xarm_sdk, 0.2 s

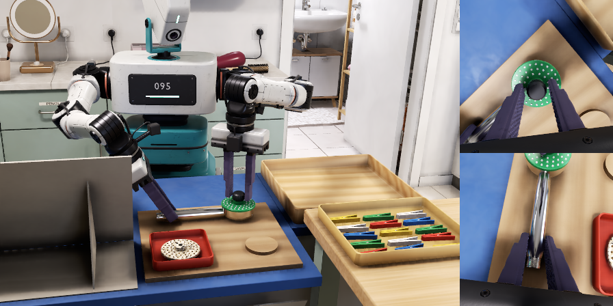R 595 51 34, -9 52 -85, 99 17 0, 25. L 566 214 73, 0 1 -100, 42 91 0, 38. Base. Camera 1777 137 634, -93 4 -35, 4 100 2
right.set_servo_cartesian([595.2, 50.6, 34.5, 179.9, -32.0, 99.8])
right.set_gripper_position(165)
left.set_servo_cartesian([565.9, 214.2, 73.2, 179.7, -0.1, 155.2])
left.set_gripper_position(255)
base.move(0.0, 0.0, 0.0)

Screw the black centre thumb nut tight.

right.set_servo_cartesian([595.7, 50.1, 32.6, 179.9, -31.9, 99.9])
right.set_gripper_position(3)
left.set_servo_cartesian([566.8, 214.6, 73.2, 179.7, -0.1, 164.2])
base.move(-0.1, 0.0, 0.0)
